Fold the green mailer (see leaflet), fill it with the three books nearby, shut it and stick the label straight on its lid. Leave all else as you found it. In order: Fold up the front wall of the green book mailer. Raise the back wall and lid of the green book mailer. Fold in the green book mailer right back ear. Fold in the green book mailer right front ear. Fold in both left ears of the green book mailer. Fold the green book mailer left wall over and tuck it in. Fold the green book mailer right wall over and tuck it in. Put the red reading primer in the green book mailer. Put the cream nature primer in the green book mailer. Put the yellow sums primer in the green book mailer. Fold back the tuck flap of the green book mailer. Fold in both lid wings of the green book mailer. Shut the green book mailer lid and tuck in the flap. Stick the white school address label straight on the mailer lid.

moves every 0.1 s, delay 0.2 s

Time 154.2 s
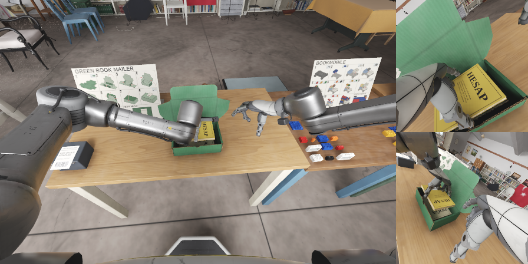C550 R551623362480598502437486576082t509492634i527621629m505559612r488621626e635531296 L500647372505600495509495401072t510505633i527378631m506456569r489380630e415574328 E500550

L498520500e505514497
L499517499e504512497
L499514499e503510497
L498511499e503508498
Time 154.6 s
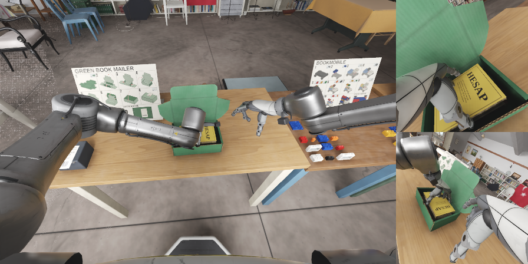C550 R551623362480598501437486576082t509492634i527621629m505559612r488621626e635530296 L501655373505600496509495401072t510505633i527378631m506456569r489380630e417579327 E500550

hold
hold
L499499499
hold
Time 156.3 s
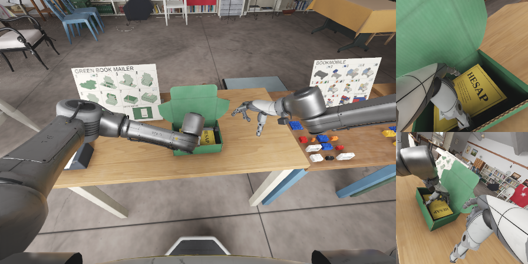C550 R551623362480598501437486576082t509492634i527621629m505559612r488621626e635531296 L500659373505600496509495401076t509509633i528377630m506456569r489379630e417581327 E500550

hold
Lt500503500
L499500499
hold
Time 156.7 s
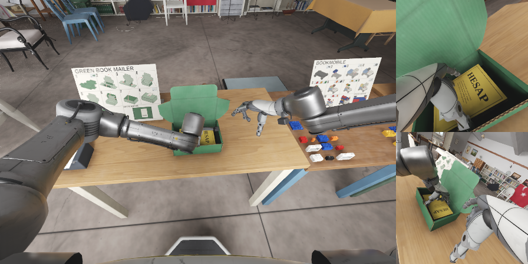C550 R551623362480598501437486576082t509492634i527621629m505559612r488621626e635531296 L500659373506600496509496401078t509511633i528377631m506456569r489379630e417581326 E500550

Lt500502499
hold
L499498499t500503499
L500488499t500501500
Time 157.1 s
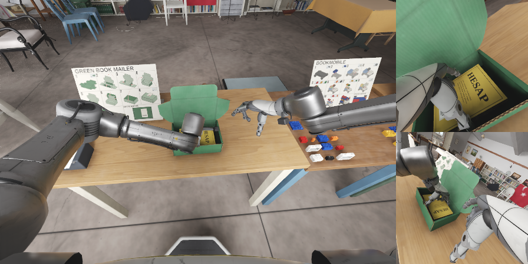C550 R551623362480598502437486576082t509492634i527621629m505559612r488621626e635531296 L500659373506600496509496401079t509512632i528377631m506456569r489379630e417581326 E500550

L500479499t500499501
L499473498t500498501
L499471498t500499500e498482505
L499469497e498479506
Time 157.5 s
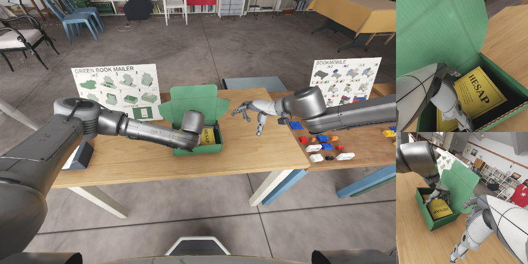C550 R551623362480598501437486576082t509492634i527621629m505559612r488621626e635531296 L500654373506600496509496401078t509511633i528377631m506456569r489380630e415578327 E500550

L499473497t500499500
L499485497
hold
hold
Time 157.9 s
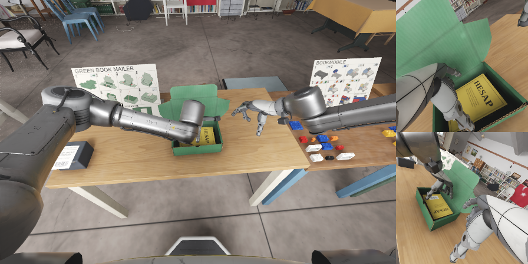C550 R551623362480598501437486576082t509492634i527621629m505559612r488621626e635530296 L500642372506600497509496401077t509510633i528377631m506456569r489380630e414571329 E500550

L497487486
L495477474
L495482480500499500500
L498493492
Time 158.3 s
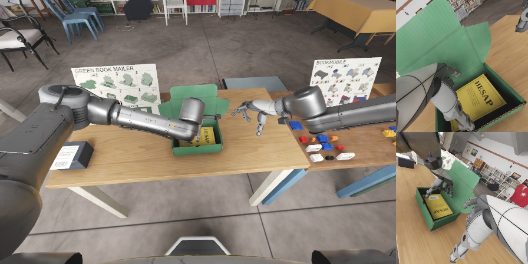C551 R551623362480598501437486576082t509492634i527621629m505559612r488621626e635530296 L500639368506600496509496401077t509510633i528377631m506456569r489380630e411569328 E500550

hold
hold
hold
hold
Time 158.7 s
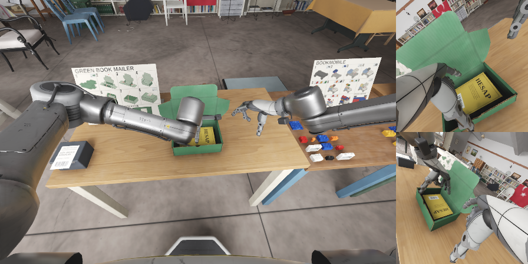C550 R551623362480598501437486576082t509492634i527621629m505559612r488621626e635530296 L499636365506600496510496401077t509510633i528377631m506456569r489380630e411568329 E500550

R498498498
R497498498
hold
hold
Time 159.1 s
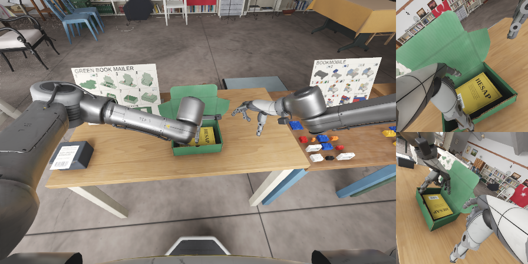C550 R551623362480598502437486576082t509492634i527621629m505559612r488621626e635530296 L499636365506600496510496401077t509510633i528377631m506456569r489380630e411568329 E500550

hold
hold
Li499503501m500502512
Li498507503m500490543r500502501
Li498509503m500456561r500505501
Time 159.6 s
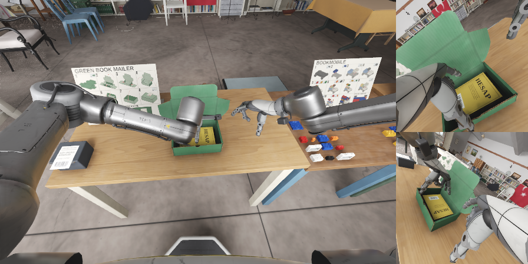C550 R551623362480598501437486576082t509492634i527621629m505559612r488621626e635530296 L499636365506600496510495401076t509510633i527378631m506457571r489380630e411568329 E500550

Lt500501500i498507503m501432550r500506501
Lm501442523r500505501
Lm500471504
Lm500490499
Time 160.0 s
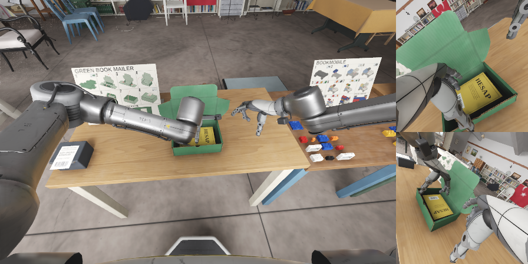C550 R551623362480598501437486576082t509492634i527621629m505559612r488621626e635530296 L499636365506600496510495401104t509511633i525387635m506393636r489386631e411568329 E500550

Lm500496500
hold
Ri499497502m500506507
Rt500499500i499494504m500518514r500498502
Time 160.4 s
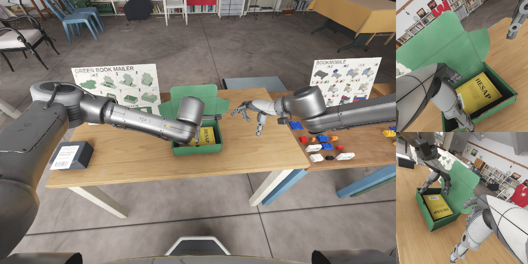C550 R551623362480598501437486576082t509492634i527621629m505559612r488621626e635530296 L499636365506600496510495401104t509511633i525387635m507388635r489387631e411568329 E500550

Rt500498500i498492505m501535520r500495504
Rm501539517r500494505
Rm501530507r500495504
Rt500499500m501519501r500497502
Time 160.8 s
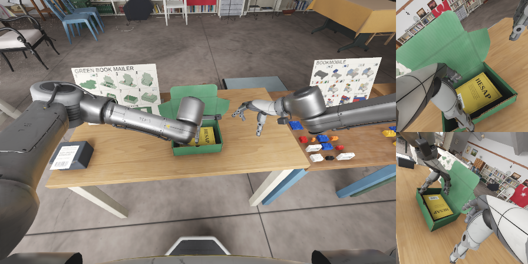C550 R551623362480598501437486576096t509491633i525614634m506592634r488616629e635530296 L499636365506600496510495401104t509511633i525387635m507387635r489387631e411568329 E500550

Rm501510499
hold
hold
R499497509496503505500t501505501i500494501m500495500r500496500 L497478499503500500500t501494501i500503501m500503500r500504500e498486502
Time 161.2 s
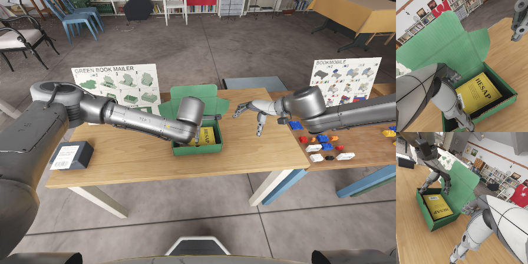C550 R551623362480598501437486576104t509490633i525613635m507612635r489614631e635530296 L499636365506600496510495401104t509511633i525387635m507387635r489387631e411568329 E500550

R499495519493506511500t501509501i500490501m500491500r500493500 L496456500506500501500t501491501i500507501m500507500r500507500e497473504
R499495522491508514500t502511500i500488500m500489500r500490500 L496447501508499501500t502489501i500510501m500510500r500510500e497469504
R500495522491508515500t502510500i500489500m500489500r500489500 L497448501508499501500t502489500i500510500m500511500r500510500
R500494522492508515500t502509500i500490500m500489500r500489500 L496447501507500501500t502490500i500509499m500511500r500511500
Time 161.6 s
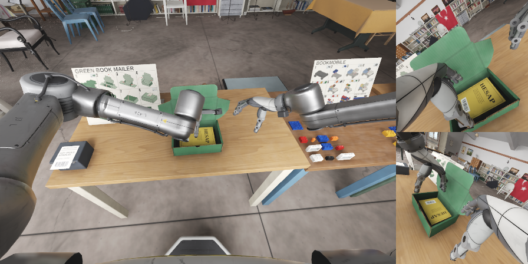C550 R550621369465593493446486583084t510501634i525601635m507602635r489605631e635534298 L498619366505600505511505401088t510500634i525397636m506396635r489395631e410560330 E500550

R500494522492508514500t502509500i500490500m500489500r500489500 L496447502507500501500t502490500i500509499m500511500r500511500
R499495522492508514500t502510500i500490500m500489500r500490500 L496450506507499501500t502490500i500509500m500511500r500511500e499470501
R498495522492508514500t502510500i500489500m500489500r500489500 L496454514506499501500t502489500i500510500m500511500r500511500e500469500
R499496522492508514500t502510500i500489500m500489500r500489500 L496464528t502490500i500511500m500511500r500511500
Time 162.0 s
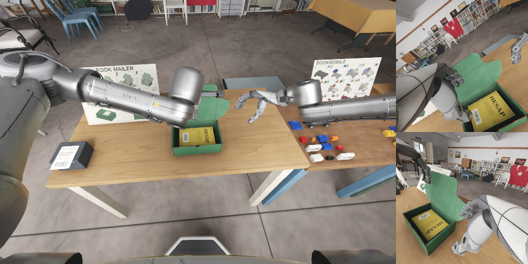C550 R550619379445582487459487590060t512512634i525588635m507588635r489591631e634541300 L497597369504599516511515402062t512487634i525409636m506410635r489409631e408548330 E500550

R499496522492508514500t502510500i500489500m500489500r500489500 L496473539501500500500t501491500i500511500m500511500r500511500
R499496522492508513500t502509500i500495500m500495500r500490500 L496480545t501491500i500511500m500507500r500506500
R498496521492508513500t500502500i500496500m500496500r500495500 L496487544t500498500i500505500m500505500r500505500e506495502
R499496521492508514500t500502500r500497500 L496501533502500500500t500498500i500504500m500504500r500504500e507503503
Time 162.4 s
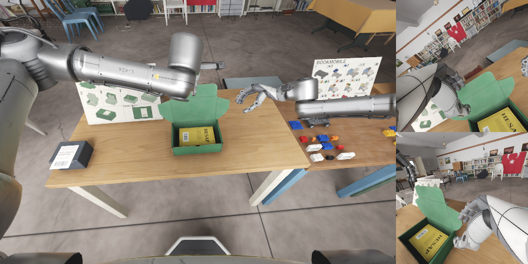C550 R549616388430569484470491595038t514523634i525577636m507577635r489579631e631546304 L495587384503599517512516402040t514477634i525421636m506421635r489421631e409539330 E500550

R499496520491508514500t500499500i500499500m499500500 L497515519503500500500t500498500i500502500m500501500e503511502
R498496520491508514500t500508499i500495499m500498500r500499500 L498523508503500500500t501487498i500508499m500504499
R498497519492508513500t500501500i500499500m500499500 L499524501t500499500i500501500m500501500
R498496512496505508500t500501500i500499500m501500500 L499522499502500500500t500501500
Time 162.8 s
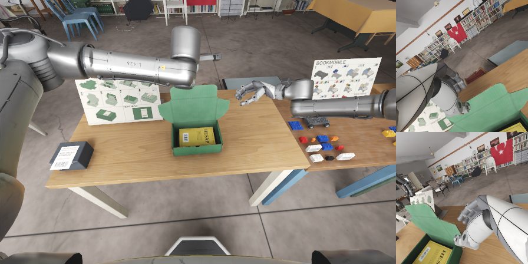C550 R548614397415551485482500598034t514525634i525575635m506576635r489576631e627552308 L495591394503598519511518402031t515473634i525426635m506424635r489424631e411542330 E500550

Rt500499500i500502500m500500501 L499522497502500500500
R498499498500501500500m500500501 L499513497
Rt500501500i500501500m500499500 L499504498501500499500
Rm500500499
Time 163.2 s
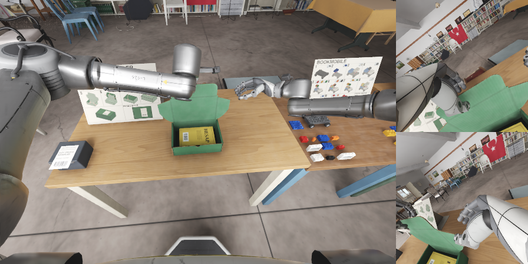C551 R548614400411544487486503599032t515526634i525574635m507575636r489576631e626554308 L495599394502598521512520403032t515473634i525426635m506425635r489425631e411548330 E500550

hold
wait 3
Lt500497500i500504500m500504500r500503500
Lt501496500i500505500m500505500r500505500
Li500505500m500505500
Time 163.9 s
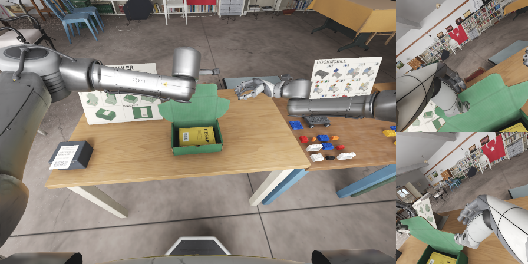C550 R548614400411544487487503599032t515527634i525575635m507575635r489576631e626554308 L495599394503598521512521403032t515473634i525426636m506425635r489425631e411548330 E500550

Lt501496500i500506500m500505500r500505500
Li500505500m500505500r500505500
Lt500497501i500506500m500505500r500505500
Lt500497501i500506500m500505500r500505500
